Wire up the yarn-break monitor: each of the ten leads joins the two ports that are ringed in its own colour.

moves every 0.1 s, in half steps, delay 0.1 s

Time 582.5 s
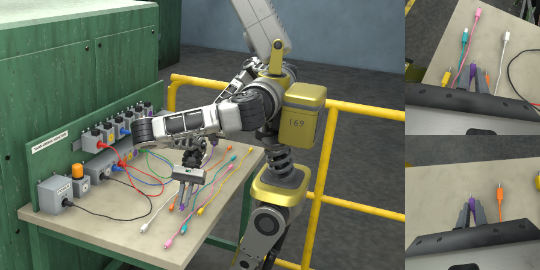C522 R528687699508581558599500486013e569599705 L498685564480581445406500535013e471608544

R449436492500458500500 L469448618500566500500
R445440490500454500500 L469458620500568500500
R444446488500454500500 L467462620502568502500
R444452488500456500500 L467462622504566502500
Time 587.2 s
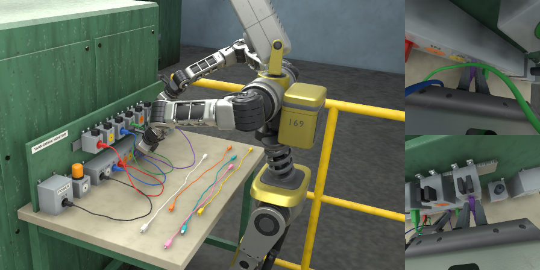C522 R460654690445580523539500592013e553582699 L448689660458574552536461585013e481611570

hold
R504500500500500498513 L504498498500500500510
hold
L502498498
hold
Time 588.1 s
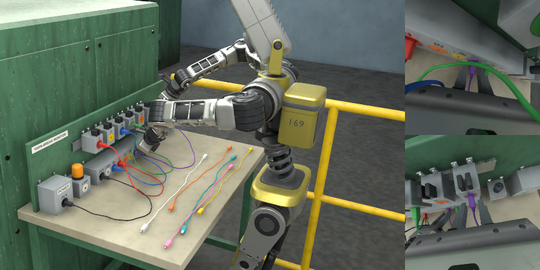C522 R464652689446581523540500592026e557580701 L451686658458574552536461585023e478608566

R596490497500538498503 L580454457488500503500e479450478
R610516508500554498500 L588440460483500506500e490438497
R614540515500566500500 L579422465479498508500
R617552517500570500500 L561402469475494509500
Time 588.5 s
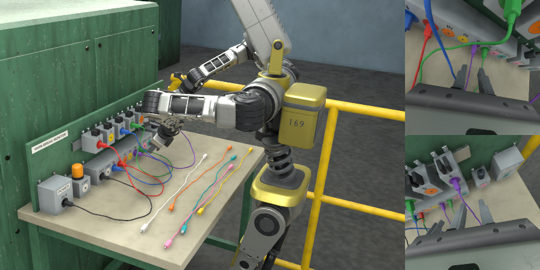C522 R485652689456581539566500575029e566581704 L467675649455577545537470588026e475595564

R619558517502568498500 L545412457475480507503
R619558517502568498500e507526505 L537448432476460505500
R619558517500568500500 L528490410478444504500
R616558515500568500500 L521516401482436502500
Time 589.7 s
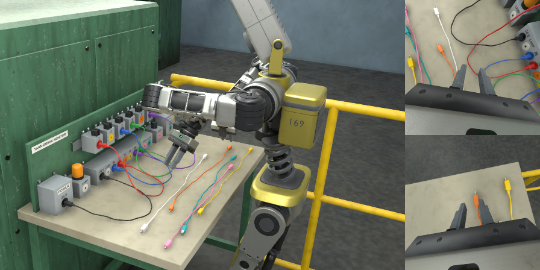C522 R546685697522581555593500462029e579600707 L485674594459581458428500570029e474599559

L522538407498438500500
L519538417498444500500
R500500500 L515534432500454500500
L510528449500466500500
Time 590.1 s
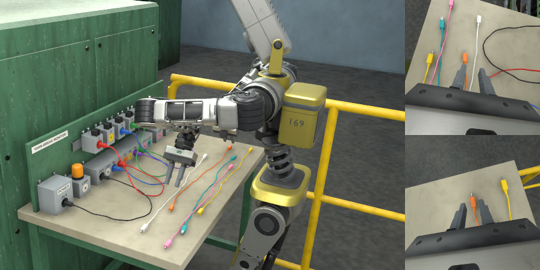C522 R547685697523581554592500461029e579600707 L489682575481581444405500532029e471606546

L507518469500478500500
L503508488
hold
hold
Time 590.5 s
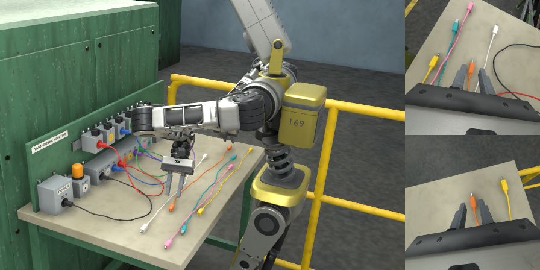C522 R547685697523581554592500461029e579600707 L490685569489581442402500519029e470607543

hold
hold
hold
R498500500
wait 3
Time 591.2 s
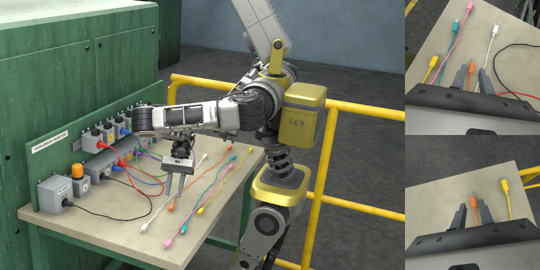C522 R546685697523581554592500461029e579600707 L490685569489581442402500519029e470607543

R503514506 L499514494500498500500
R506530513500502500500 L497530488500496500500
R506538513 L497538488500496500500
R503536512500502500500 L497538490500496500500
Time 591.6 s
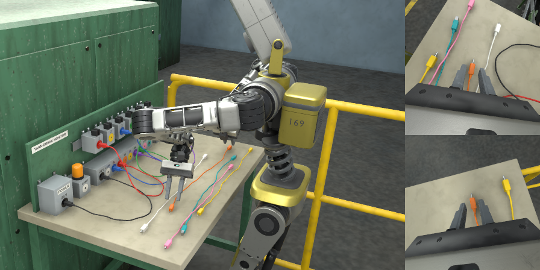C522 R547690699523581554592500460029e578602707 L490690567490581442402500517029e471610542

R503526506 L499528494
R500512502500500500471 L500514498500500500471
R500504500
hold
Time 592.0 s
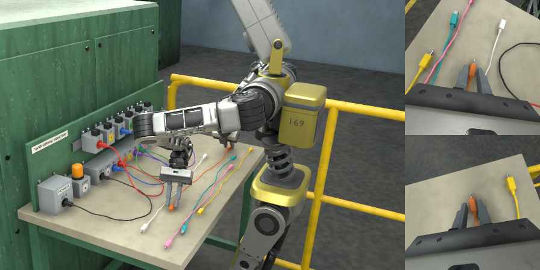C522 R548694700524581554591500459013e577604706 L490694567490581442401500516013e471612542

hold
R500498500 L500496500
R500486498 L498480502500502500500
R494470497500498500500 L495460511500510500500
R473452491500484500500 L483444532500532500500
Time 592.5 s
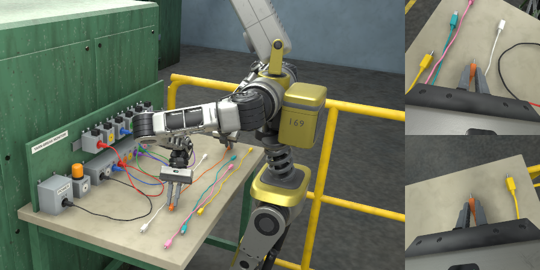C522 R547692700524581554591500460013e578603707 L489691567489581442402500518013e471610542

R450440481500468500500 L472436555500554500500
R431440476500456500500 L465438568500566500500
R422444472500452500500 L464446570500570500500
R418448471500450500500e461472494 L463452568500570500500
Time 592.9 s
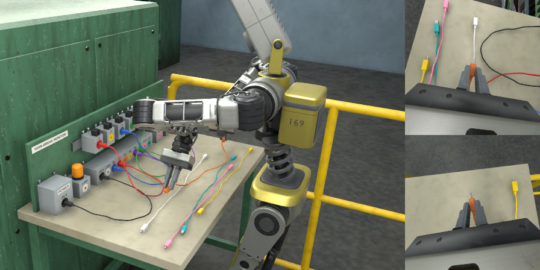C522 R536680696509581558599500484013e575598707 L483678579468581451417500555013e471599551

R418452471500448500500 L465456568500570500500
R418454471500448500500 L465458568498570500500
R418454471500450500500 L466460570498568500500
R418454469500450500500 L466460570498568498500
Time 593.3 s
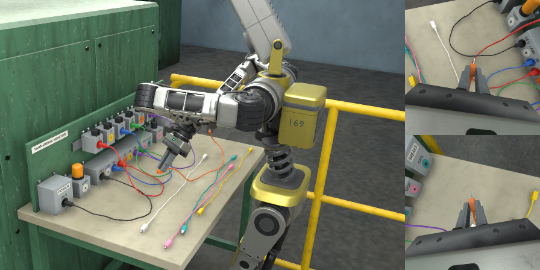C522 R518669689487581557598500522013e568592706 L476669594447581473455501589013e472589555

R418454469500450500500 L466460570498570498500
R418454471500448500500 L466464570496570498500
R418456471498448500500 L465472568496568500500
R418458471498448500500 L459496567496564500500e501478492
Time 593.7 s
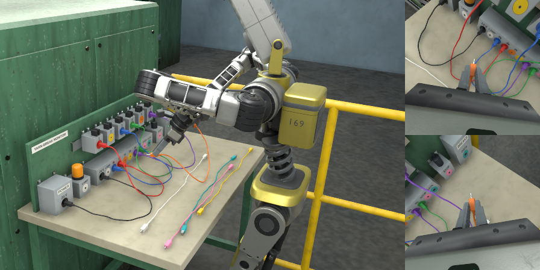C522 R501659683467581549583499556013e564586704 L469661609441581500505503600013e472581553

R418460469500450500500 L457526563496556500500e500504502
R418466469500450502500 L461562547496536500500
R420476469498450502500 L465588528496516502500
R422490470498458500500 L469592530496506502500
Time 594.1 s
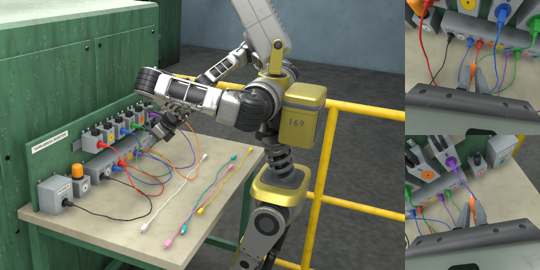C522 R483651676451581533556500583013e560582702 L460669621444581517538507592013e472586555

R426504472500470500500e455492479 L472584541496502502500
R437514475500482500500 L478564559
R449516479 L484544570498498500500
R460514484 L480528559
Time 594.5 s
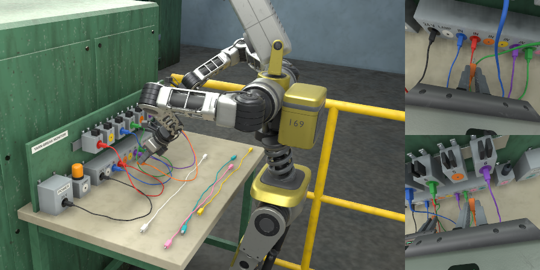C522 R468652670446581523539500592013e551582698 L454685631443580516539509591013e477599566

R470512487 L476520535
R483506492 L481512514
hold
hold
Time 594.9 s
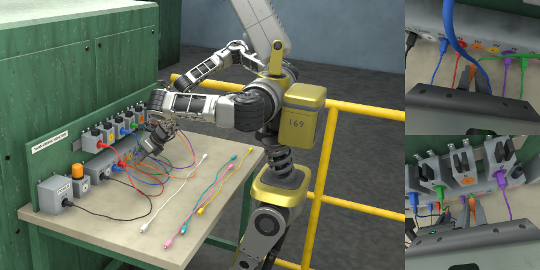C522 R463655668446581523539500592013e547583695 L450688638443581516539510592013e479603570

hold
hold
R491500505 L490500503
R479498508 L479500506
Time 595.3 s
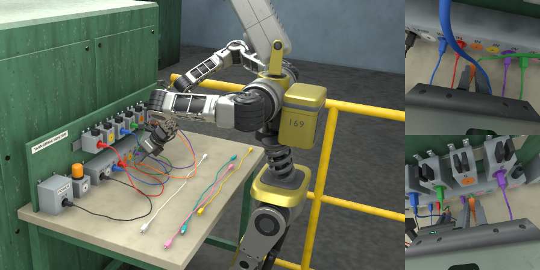C522 R463655668446581523539500592013e546583695 L450688638443581516539510592013e479603570

R469498511 L471502511
R465498514 L469502513
R471500513 L473500513
R475500509 L477500511
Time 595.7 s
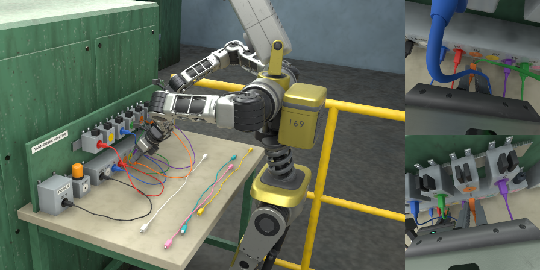C522 R456654671446581523539500592013e543584693 L444688640443581515538510592013e481605572

R477500511 L477500509
R473500513 L473500509
R475500511 L471500511
R473502513 L469500511
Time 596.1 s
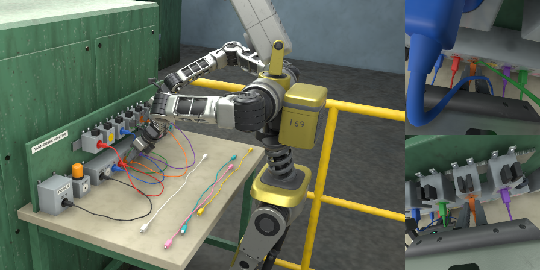C522 R453654672447582522539500592013e541584692 L441688642444581515538510592013e482607573

R475500511 L469500510
R479502510 L475500509
R489502505 L486500504e495506489
R500502500 L498500498e490506483
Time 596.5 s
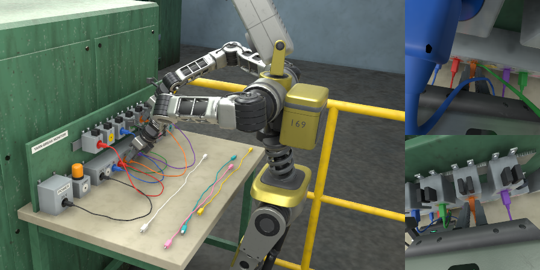C522 R453654672448582522539500592013e541584692 L440688642444582514538510592013e482608573

R502502500 L500500498e495498489
R502500500 L500500498e498498498
hold
hold
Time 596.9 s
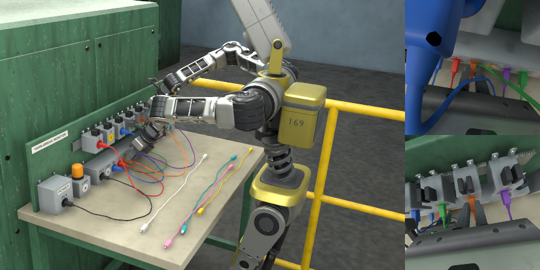C522 R453654672446581523539500592013e542584692 L440688642443581516539510592013e481608572

hold
hold
R502500500
R504500500
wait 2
R504500500500500498513 L500500498500500500510
hold
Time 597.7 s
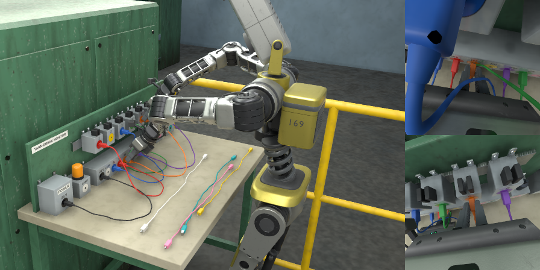C522 R453654672446581522539500592013e542584692 L440688642443581516539509592013e481608571

hold
hold
L508494499
L521482494
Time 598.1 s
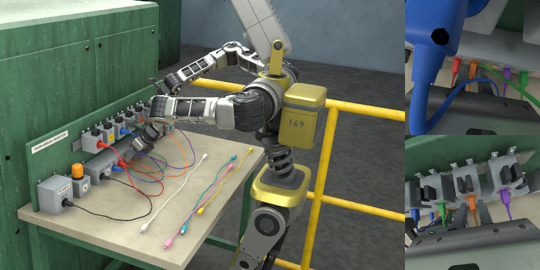C522 R453654672446581522539500592026e542584692 L440688641443581516539510592023e481607571

L543470485500500500503
L568464474
R508494495 L583454467502500500505
R519484492 L589440464504500498500
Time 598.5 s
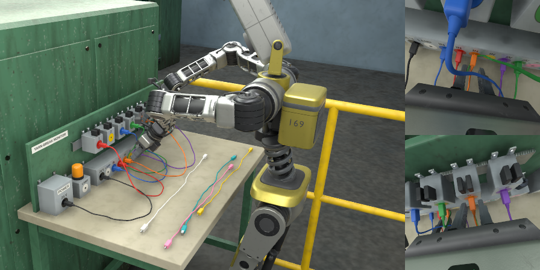C522 R453654672446581522539500592026e543584693 L452682637443581516539509592028e477599566

R539474488500508502500 L579420465506498497500
R563470487500522502500 L559400467506494497500
R579482489502538500503 L539412449504482498500
R584502497502552500500 L522452413504460498500
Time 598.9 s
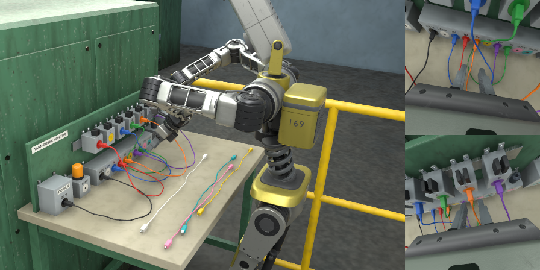C522 R464649670448581528548500588026e547581695 L466663630444580518536505593028e473585559

R583522503500562498500e487502491 L509494384504444498500
R583534505500566498500 L504522371504436500500
R585542503502566500500 L503536367502434500500
R587550502502566500500 L503540369502432500500
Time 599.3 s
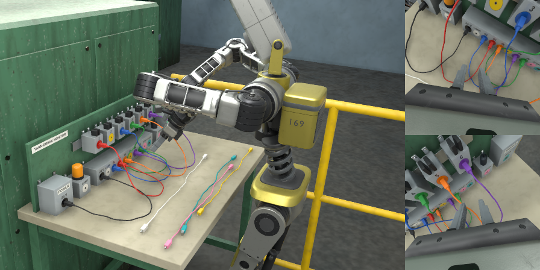C522 R482654670466581548582500558029e544583694 L469663605441581497497501600028e470587549

R585558503500566500500 L501540369502432500500
R585566505500564500500 L501540369500434500500
R583570503500562500500 L504538371500434500500
R579572501500560498500 L504538373500436500500
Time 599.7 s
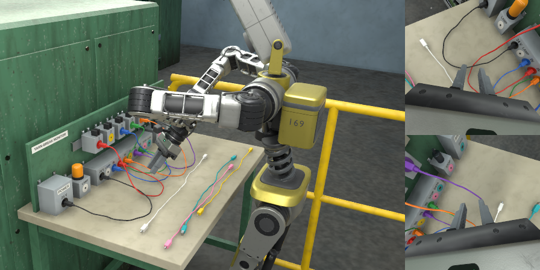C522 R500667671492581558599500514029e542593693 L469671577449581471450500587028e468594534

R568568500500554498500 L503538379498438500500
R559560502500546500500 L503536387498442500500
R548550501500538500500 L503532401500450500500
R538540502500530500500 L504532413500456500500
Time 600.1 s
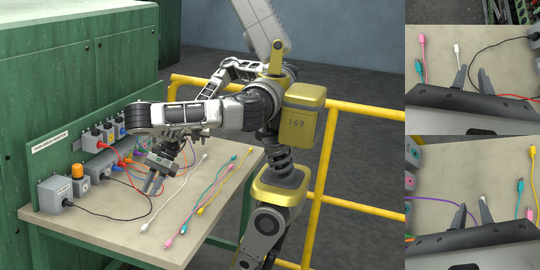C522 R514681671514581557597500476029e543604692 L470679552467581451417500556028e470599517

R526526499500518500500 L502528429500464500500
R512512501500508500500 L500522448500474500500
R502502500 L500514468500484500500
L501508488
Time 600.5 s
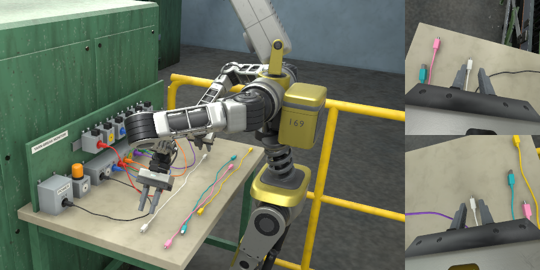C522 R519685671521581555593500465029e544606692 L470685538479581445406500535028e472601508

L500502498
hold
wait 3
R498500500
hold
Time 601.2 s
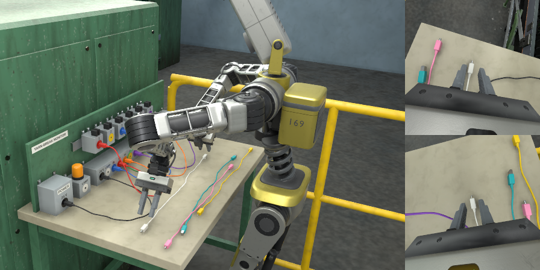C522 R519685671521581555594500465029e544606692 L470685537480581445406500534028e472601508

R498500500
hold
hold
R502514504 L499516494
R503528510500502500500 L499530490
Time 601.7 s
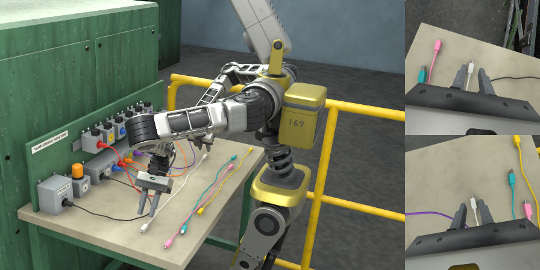C522 R518686671521581555594500465029e544607692 L470686537480581445406500534028e473602508

R503538510 L499538488
R503536508 L497538490
R502526504 L499528494
R500512502500502500471 L500514500500500500472
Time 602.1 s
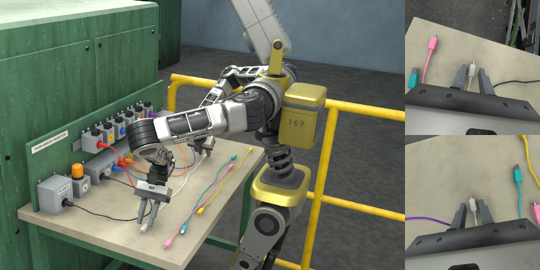C522 R519693673522581555593500464029e544610691 L470694535480581445406500534028e473605508

R500504500
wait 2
R500500498 L500498500
R502486498 L500486500
R506466495 L500468500
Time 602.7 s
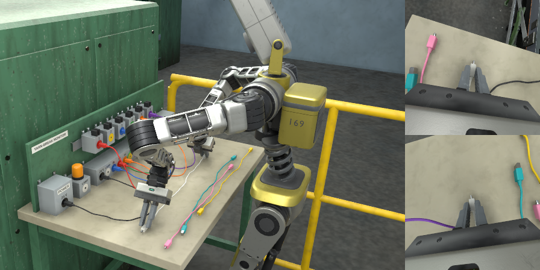C522 R519693673522581555593499463013e544610691 L470694535480581445406500534013e473605508

R517442490 L506444501
R528426481500498500500 L506426501500502500500
R531422468500492500500 L499426508500512500500
R519430452500482500500e477454491 L488438519498526500500
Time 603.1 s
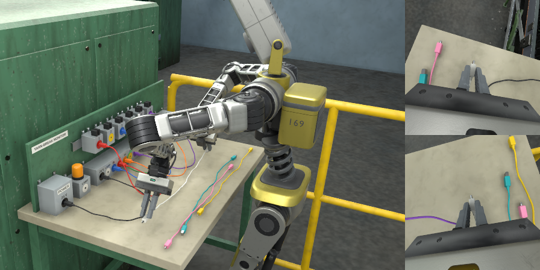C522 R523680670521581555594500465013e546603695 L471681535479581446406500535013e474598504

R473448435500464500500e439454459 L473466531498536500500
R425464420502448498500e416466431 L460492537500544500500
R399472411502440498500 L454506539500546500500
R395474409500438500500 L454508541500546500500
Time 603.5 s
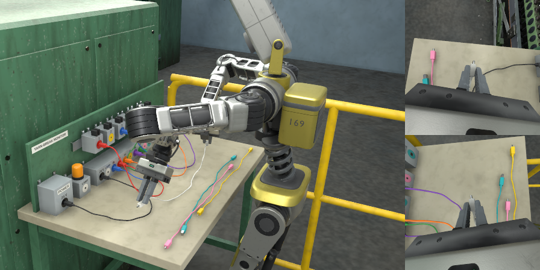C522 R515670655504581559600499494013e531595682 L464675542465581453420500560013e472595507

R397478409498436502500 L454508541500546500500e494486517
R395478407496436504500e471488461 L454508541500546500500e497488510
R395478407497436506500e465476441 L455508543502546500500e501506494
R395478407497436506500 L456508541502546500500e505510487
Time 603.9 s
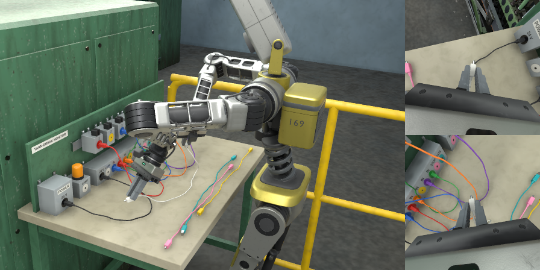C522 R492665635476581553592501540013e521592668 L455677551451581467445500583013e471594509

R393476403493436509500 L456508539500546500500
R395478405491436509500 L456508541500546500500
R395482407489434509500 L455508543500546500500
R397494411487438508500e497496490 L454508541500546500500e503502490
